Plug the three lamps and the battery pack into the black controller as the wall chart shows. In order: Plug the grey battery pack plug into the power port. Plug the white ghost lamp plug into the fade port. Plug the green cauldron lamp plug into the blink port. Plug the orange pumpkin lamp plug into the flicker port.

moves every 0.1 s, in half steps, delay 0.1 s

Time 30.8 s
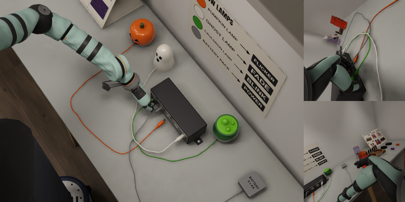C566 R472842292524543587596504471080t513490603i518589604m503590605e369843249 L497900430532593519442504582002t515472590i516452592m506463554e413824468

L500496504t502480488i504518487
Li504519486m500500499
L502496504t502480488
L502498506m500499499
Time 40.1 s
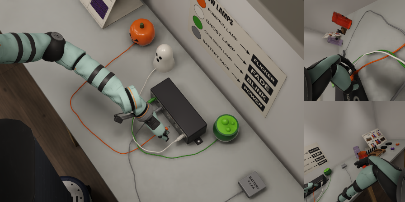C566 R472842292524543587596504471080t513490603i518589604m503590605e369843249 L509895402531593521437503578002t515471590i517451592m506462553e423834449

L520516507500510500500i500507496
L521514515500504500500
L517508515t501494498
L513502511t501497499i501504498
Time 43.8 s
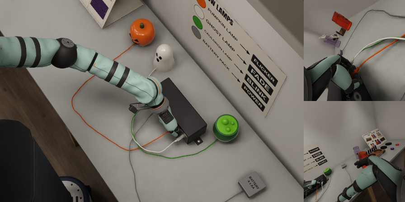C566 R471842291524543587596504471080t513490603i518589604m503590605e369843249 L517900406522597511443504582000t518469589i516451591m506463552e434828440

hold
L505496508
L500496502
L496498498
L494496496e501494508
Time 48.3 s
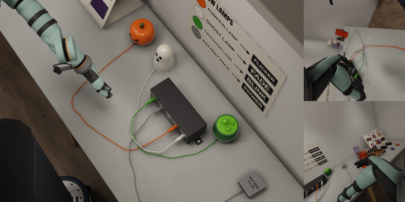C566 R472842292524543587596504471080t513490603i518589604m503590605e369843249 L461875434533591523442500582035t513493594i513428594m506463562e384804487

hold
hold
hold
hold
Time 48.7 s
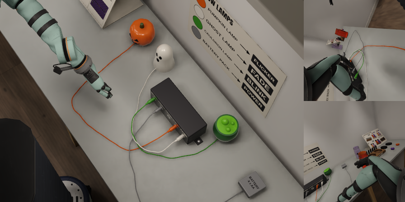C566 R472842292524543587596504471080t513490603i518589604m503590605e369843249 L461875434533591523442501582035t513493594i513428594m506463562e384804487

hold
hold
hold
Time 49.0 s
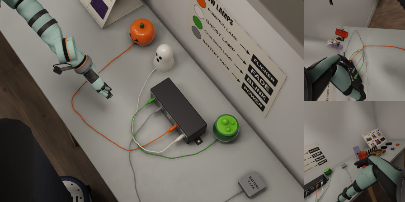C566 R472842292524543587596504471080t513490603i518589604m503590605e369843249 L461875434533591523442500582035t513493594i513428594m506463562e384804487

hold
hold
hold
L500498500
done
